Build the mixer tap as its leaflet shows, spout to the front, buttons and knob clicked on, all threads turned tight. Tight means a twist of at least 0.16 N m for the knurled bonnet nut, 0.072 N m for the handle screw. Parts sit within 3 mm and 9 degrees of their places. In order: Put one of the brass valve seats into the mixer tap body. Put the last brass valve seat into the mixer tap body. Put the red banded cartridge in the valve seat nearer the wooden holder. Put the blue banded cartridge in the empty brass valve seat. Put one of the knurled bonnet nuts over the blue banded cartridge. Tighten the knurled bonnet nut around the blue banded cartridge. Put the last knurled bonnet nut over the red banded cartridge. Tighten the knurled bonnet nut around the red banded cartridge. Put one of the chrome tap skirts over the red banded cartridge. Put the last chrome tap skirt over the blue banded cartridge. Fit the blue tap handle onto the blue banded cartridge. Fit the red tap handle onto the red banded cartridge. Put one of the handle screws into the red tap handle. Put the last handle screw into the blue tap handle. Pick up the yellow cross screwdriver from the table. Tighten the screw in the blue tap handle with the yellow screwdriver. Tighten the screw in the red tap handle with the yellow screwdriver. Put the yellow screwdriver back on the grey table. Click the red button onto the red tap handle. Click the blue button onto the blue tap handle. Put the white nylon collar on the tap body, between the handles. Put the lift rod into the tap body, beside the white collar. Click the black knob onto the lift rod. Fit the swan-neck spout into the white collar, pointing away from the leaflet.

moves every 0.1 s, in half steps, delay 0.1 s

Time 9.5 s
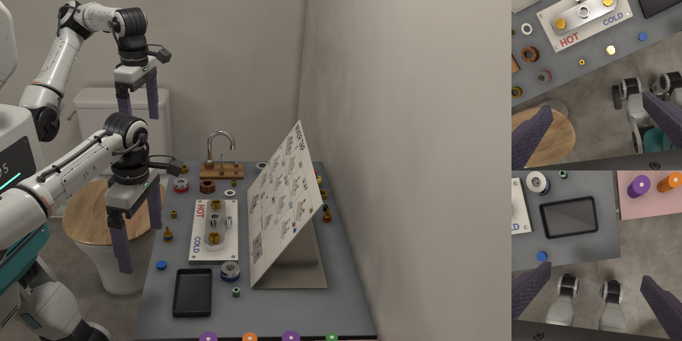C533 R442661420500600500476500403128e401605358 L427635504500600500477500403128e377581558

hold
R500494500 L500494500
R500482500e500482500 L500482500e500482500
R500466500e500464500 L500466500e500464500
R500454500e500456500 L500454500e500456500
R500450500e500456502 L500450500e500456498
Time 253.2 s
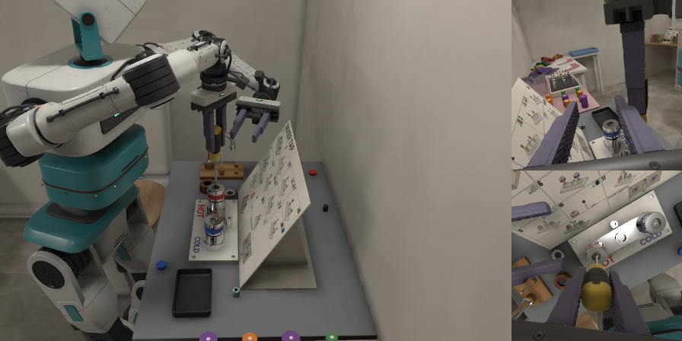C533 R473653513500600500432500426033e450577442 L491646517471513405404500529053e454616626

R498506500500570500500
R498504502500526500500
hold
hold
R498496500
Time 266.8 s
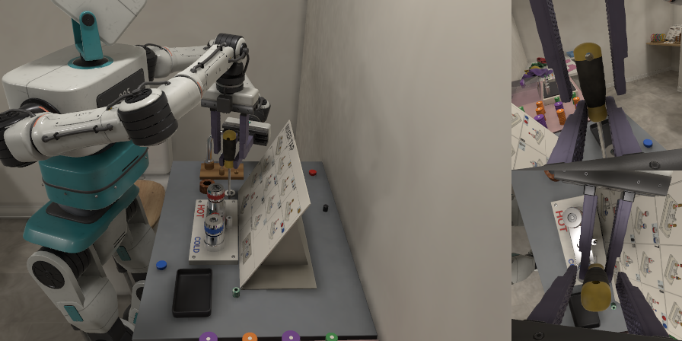C533 R484644491500600500595500470057e451588424 L483650488471513405405500530027e468620615

R500466500e494476506
R500448502
R500440500
R500438500
R500440500
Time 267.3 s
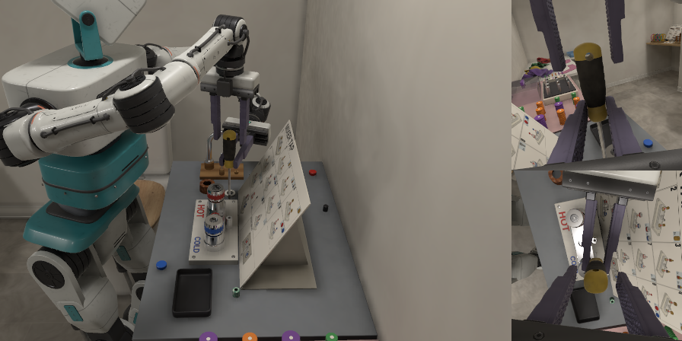C533 R484633491500600500595500470057e450582426 L483650488471513405405500530027e468620615

R494458496500504500500 L500500512504502498500
R486486490500514500500 L500502530510506496500
R474520480500526500500 L500506554518514494500
R462552470500538500500e488508448 L500510580526524490500
R454572462500546500488 L500512600532532486500
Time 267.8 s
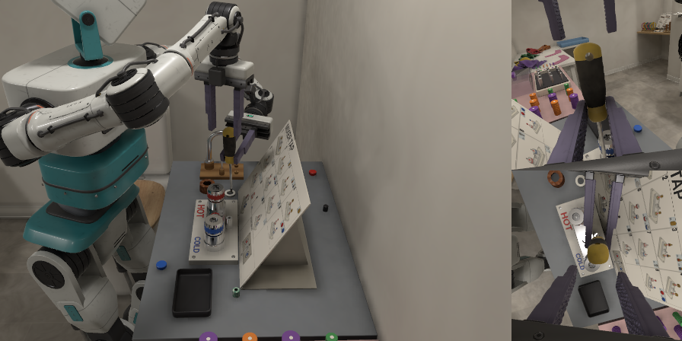C533 R480629488500600500590500457057e448579424 L483651497465524410407500537027e466617618

R450578460500550502500 L500516612536538482500
R448582462500550502500 L502518618536544478500
R450582462500550502500 L503522622534548474500
R452582462500550502500 L508524614530550474500
R452582464500550500500e482522458 L510524596526552474500
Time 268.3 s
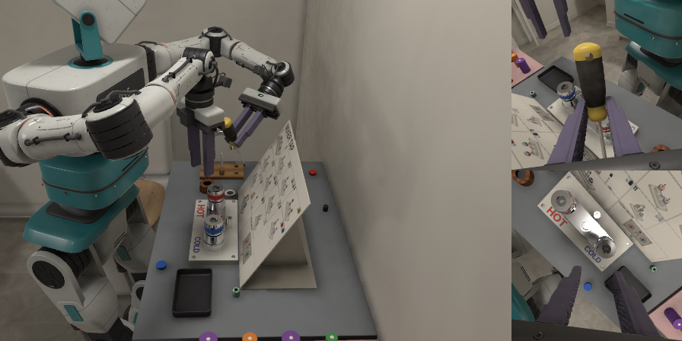C533 R466651477500600500561500421045e443585407 L484656528444558440427501568027e465611619

R452584464500548500500e480520460 L514524576520554476500
R452584464500546502500 L518524560514556478500e538482462
R454584464500546502500 L522526550510560478500
R456584464500546500500 L526526544508562478500
R454586464500546500500 L528526540506562478500
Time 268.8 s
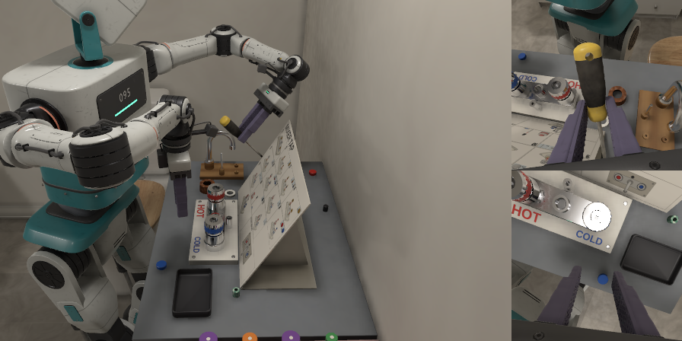C533 R453674468500600500521500402045e439592396 L489662546439577481471501596027e473607611

R456588466500544500500 L530526536504562478500
R460586470500540500500 L530526530500560480500
R464580474500536500500 L528524526498558482500
R472568480500528500500e490542484 L530524524496558482500
R484550486500516500500e494530492 L530524522494558482500
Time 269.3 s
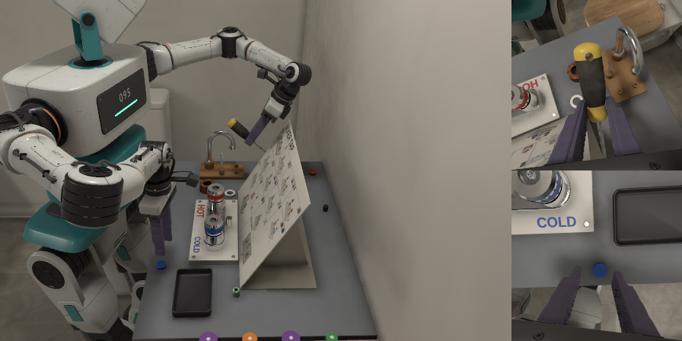C533 R442697459500600500483500401045e435605389 L497669555453587513527500596027e479606603

R492530494500508500500e498516496 L532524520492558484500
R498512498 L534526518488560484500
R500502500 L534526516486562484500
L532526512486562486500
R500500500 L532526510486560490500e486500518
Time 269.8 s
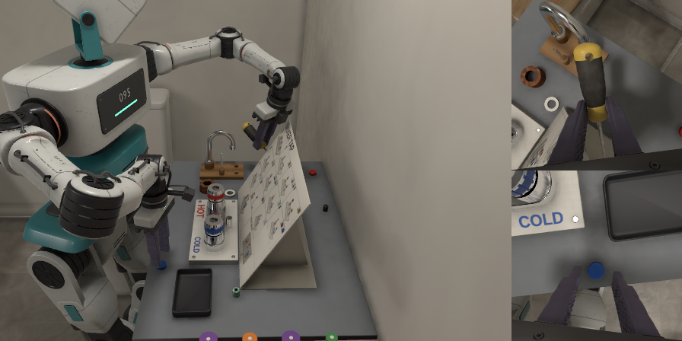C533 R441703458500600500477500403045e434610388 L506676560479595524575500566027e478607605

L532526508486558492500
L532524508484556492500
L530526506484556494500
L530528504484558496500
L530530504486560498500
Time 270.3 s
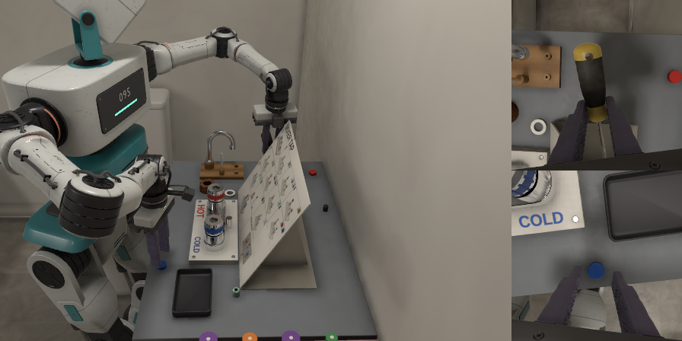C533 R441703458500600500477500403045e434610388 L514684562497599517599500516027e473609611

L530530504486558500500
L528528502488558502500
L526528498490558502500
L526528496490558502500
L528528496492562504500
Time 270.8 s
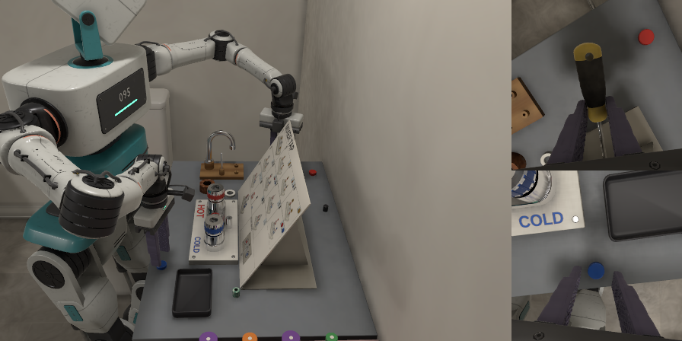C533 R441703458500600500477500403045e434610388 L522692562502600505592500462027e470612614

L530532494492568504500e516502484
L528530492492566504500e516506482
L524524496494556504500e516508482
L518522496498548504500
L518520496498544502500
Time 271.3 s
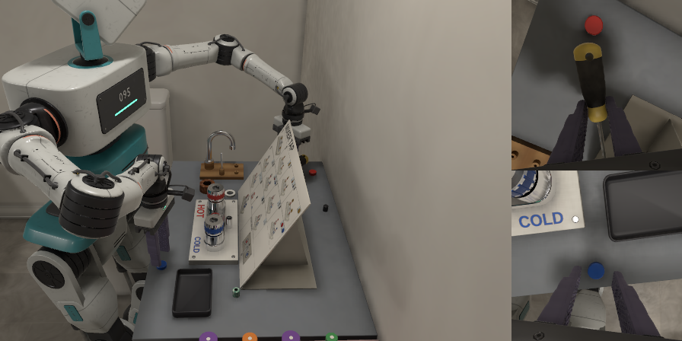C533 R441703458500600500477500403045e434610388 L529700561498600499557500418027e474614609

L516520496498544504500
L516520496498544504500
L516520496498542504500
L518518496498542504500
L516520498500538504500
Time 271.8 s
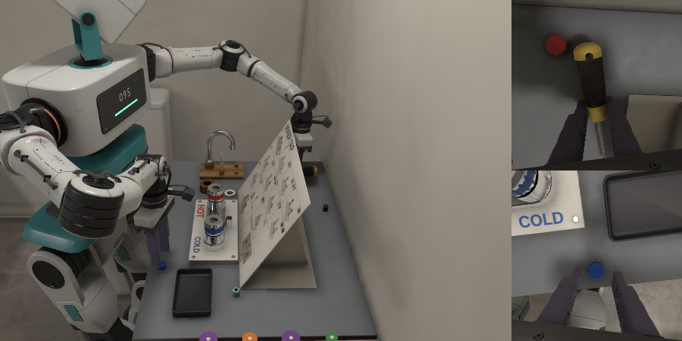C533 R441703458500600500477500403045e434610388 L534705560493600499519500402027e479617603

L512526498500532502500
L508524498500520500500
L504514500500508500500
L500506500
L500502500
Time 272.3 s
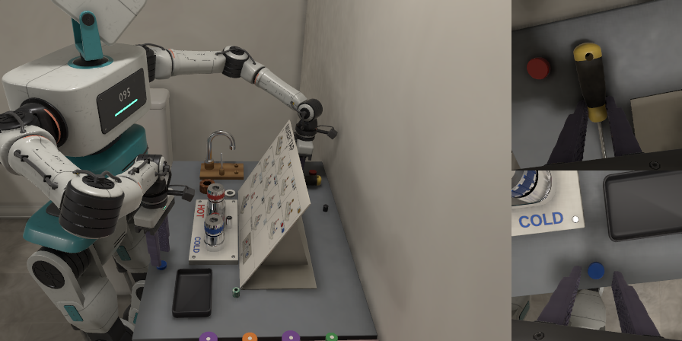C533 R441703458500600500477500403045e434610388 L536711559491600500499500400027e482620598

hold
hold
L500498500500500500524
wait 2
L500500500
hold
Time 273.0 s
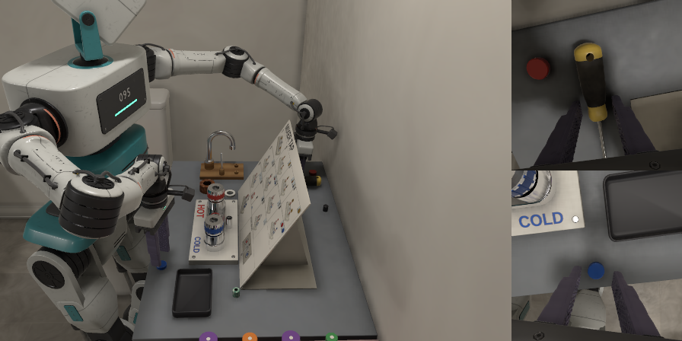C533 R441703458500600500477500403045e434610388 L536711559491600500499500400051e482620598

hold
L500496500
L500476500
L500454500
L504448506500500496500
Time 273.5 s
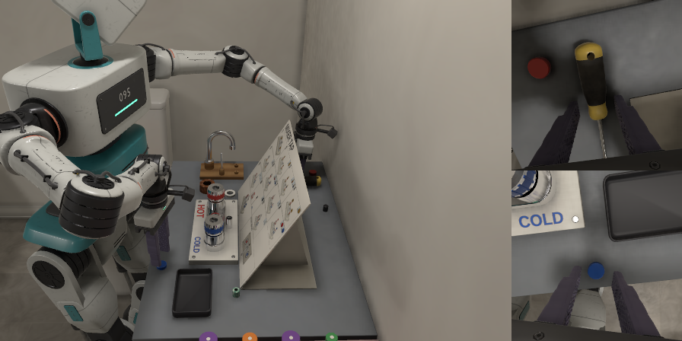C533 R441703458500600500477500403045e434610388 L536709559491600500499500400051e482619598

L514454516500498492494
L532462536500496482500
L550470554500496474500
L556490560500496470500
L554510552500496472500
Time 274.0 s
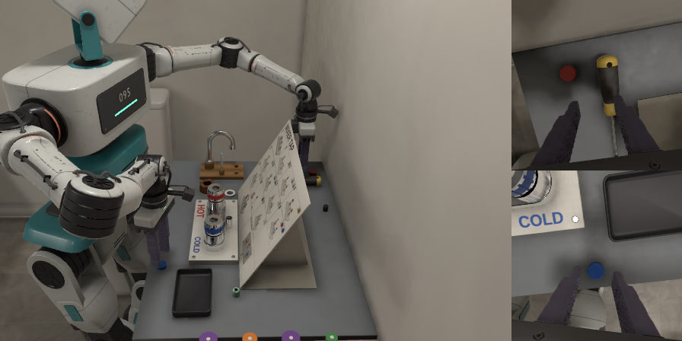C533 R441703458500600500477500403045e434610388 L543697567504600500501500400045e477615606

L540526534502496482500
L524530518502498490500
L510522506
hold
hold
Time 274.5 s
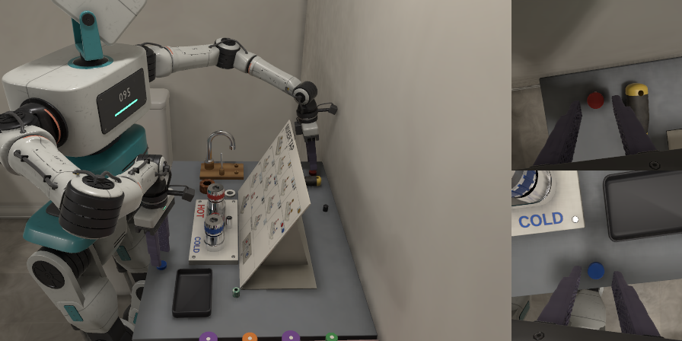C533 R441703458500600500477500403045e434610388 L552702575519598501503500400045e475617608

L500500500
L502502500
L506518502
L510532502
L510536502e510506486
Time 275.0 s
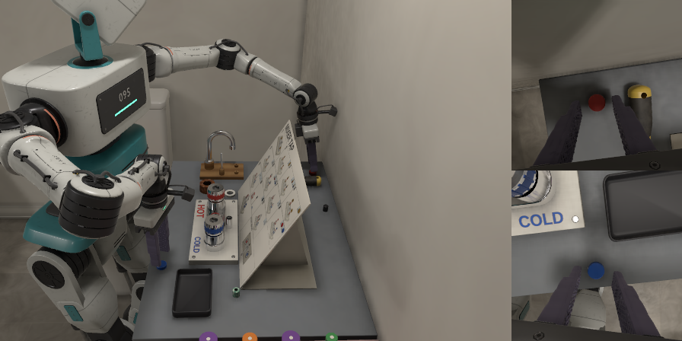C533 R441703458500600500477500403045e434610388 L553705575519598501503500400045e475617608

L506530500
L504514500
L500506500
hold
L500500500500498500460
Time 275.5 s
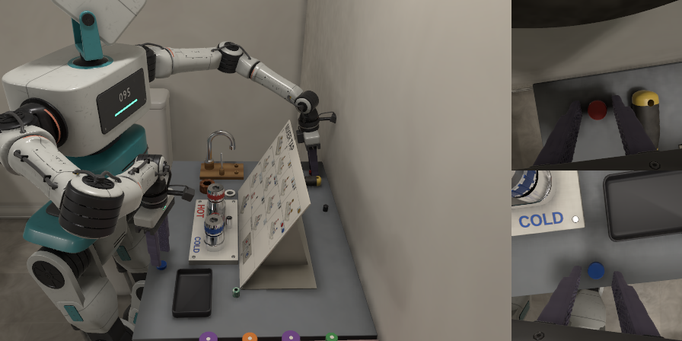C533 R441703458500600500477500403045e434610388 L554710575519598501503500400045e477619605

L500498500500498500460
L500498500500500500460
hold
L500500500500500500473
hold
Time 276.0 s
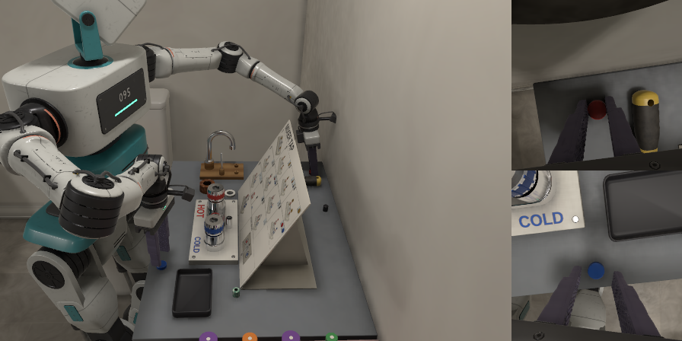C533 R441703458500600500477500403045e434610388 L554710575519598501504500400026e477619605

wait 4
L496472500
L492440500
L484414498
L478402496
L474396494
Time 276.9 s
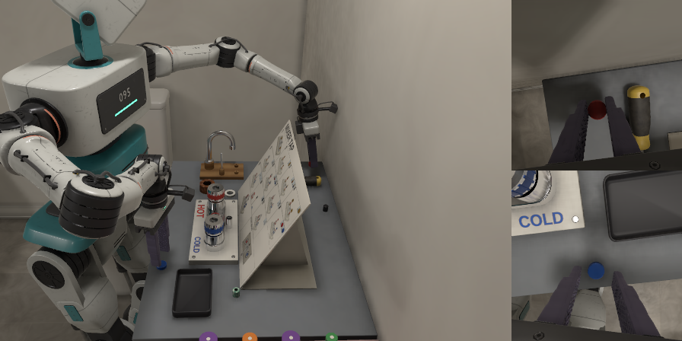C533 R441703458500600500477500403045e434610388 L552698575519598501504500400025e474615609

L468396490
L460398484
L452404476
L442412466
L434422460
